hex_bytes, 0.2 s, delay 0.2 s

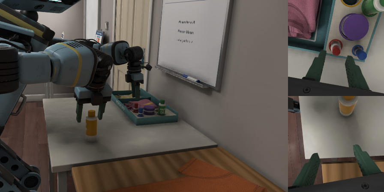R -165 321 856, -16 95 25, 86 0 51, 64. L -16 351 1263, 11 99 3, 37 -1 -93, 38. Base. Camera 1248, 2 26 96, 100 -7 0

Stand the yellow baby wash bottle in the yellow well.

84C82A8327E680185C6A57A971D7458007EE800A0F800800800
